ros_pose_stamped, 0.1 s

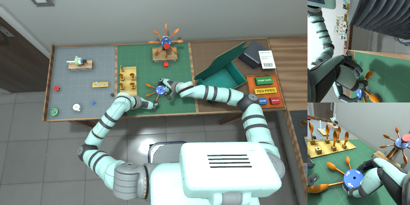R 497 86 31, -13 37 -92, 94 34 0, 49, tips 10 8 104, 18 70 105, 3 69 106. L 417 149 53, 47 -26 -85, 38 92 -7, 22, tips 13 -22 105, 18 -57 105, 3 -56 105. Base. Camera 161 147 967, 27 -1 -96, -5 -100 0
right_pose: {position: {x: 0.4971, y: 0.0860, z: 0.0312}, orientation: {x: -0.561, y: -0.803, z: -0.115, w: 0.163}}
right_gripper: {position: 0.0489}
right_thumb: {thumb_x: 0.0104, thumb_y: 0.0081, thumb_z: 0.1044}
right_index: {index_x: 0.0182, index_y: 0.0704, index_z: 0.1054}
right_middle: {middle_x: 0.0034, middle_y: 0.0687, middle_z: 0.1056}
left_pose: {position: {x: 0.4168, y: 0.1492, z: 0.0525}, orientation: {x: 0.179, y: 0.944, z: -0.086, w: 0.263}}
left_gripper: {position: 0.0223}
left_thumb: {thumb_x: 0.0130, thumb_y: -0.0217, thumb_z: 0.1046}
left_index: {index_x: 0.0181, index_y: -0.0574, index_z: 0.1051}
left_middle: {middle_x: 0.0034, middle_y: -0.0558, middle_z: 0.1054}
base: {forward: 0.0000, left: 0.0000, turn_left: 0.000}

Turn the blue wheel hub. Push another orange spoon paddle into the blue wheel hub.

right_pose: {position: {x: 0.4972, y: 0.0869, z: 0.0305}, orientation: {x: -0.565, y: -0.801, z: -0.116, w: 0.163}}
right_gripper: {position: 0.0334}
right_thumb: {thumb_x: 0.0109, thumb_y: 0.0211, thumb_z: 0.1034}
right_index: {index_x: 0.0177, index_y: 0.0624, index_z: 0.1051}
right_middle: {middle_x: 0.0031, middle_y: 0.0627, middle_z: 0.1046}
left_pose: {position: {x: 0.4249, y: 0.1804, z: 0.0683}, orientation: {x: 0.084, y: 0.968, z: -0.125, w: 0.200}}
left_gripper: {position: 0.0218}
left_thumb: {thumb_x: 0.0129, thumb_y: -0.0221, thumb_z: 0.1046}
left_index: {index_x: 0.0181, index_y: -0.0564, index_z: 0.1051}
left_middle: {middle_x: 0.0034, middle_y: -0.0559, middle_z: 0.1054}
base: {forward: -0.0001, left: 0.0000, turn_left: 0.000}
